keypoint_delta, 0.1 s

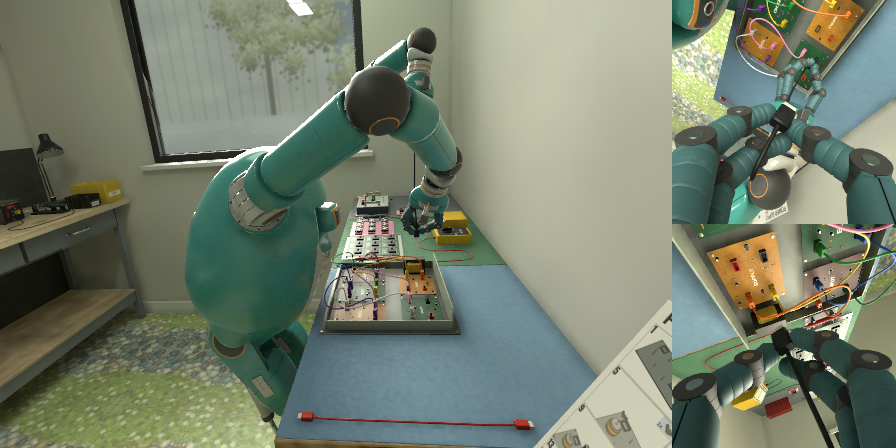R 190 298 908, -12 81 58, -93 -29 21, 2, tips 0 -12 145, 12 12 147, -12 3 144. L 192 60 955, -17 93 -32, 92 27 29, 0, tips 0 10 144, 12 -14 148, -12 -1 143. Base. Camera 501, -2 28 96, 100 8 0

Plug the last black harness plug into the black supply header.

R500500500495498501504501499t500509496i500486495m500497498 L500500500t500491496i500513495m500501500 B500500500
